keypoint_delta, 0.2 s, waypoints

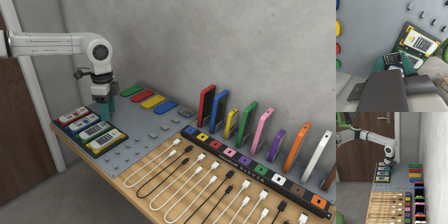R -195 489 682, 3 100 -4, -12 -4 -99, 49. Base. Camera 544, 1 58 82, 100 -2 0

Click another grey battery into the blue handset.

R433502492518499487482499506 B500500500
